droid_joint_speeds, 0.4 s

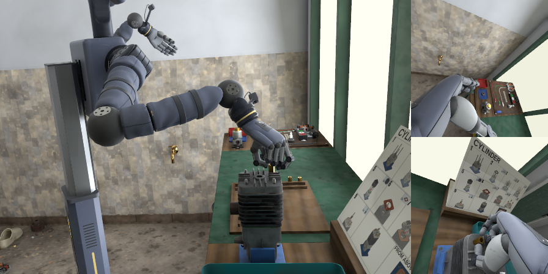R joints -55 50 63 115 42 -76 51, 272 -649 243, -1 0 -100, 49 -87 -1, 10, tips 16 29 106, 18 65 108, 7 44 67, -10 41 59, -22 40 54. L joints 42 79 0 125 73 -91 122, 478 371 555, 64 -54 -54, -44 -84 32, 96, tips 15 12 123, 21 -106 124, 4 -106 125, -13 -107 122, -28 -104 102. Torso joints 863. Base. Camera -274 -1347 576, 45 86 -26, 88 -48 -7

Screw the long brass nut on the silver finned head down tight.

[-0.10, -0.03, 0.23, -0.48, 1.35, 0.51, -2.35, 0.90, 0.003, 0.002, 0.000, 0.000, 0.000, 0.000, 0.000, 0.002, 0.008, 0.000, 0.001, 0.001, 0.001, -0.003, 0.014, -0.06, 0.01, 0.06, 0.01, 0.01, 0.01, 0.00, 0.00, 0.000, 0.000, 0.000, 0.000, 0.000, 0.000, 0.000, 0.000, 0.000, 0.000, 0.000, 0.000, 0.000, 0.000, 0.000, 0.000, 0.000, 0.000, 0.000]
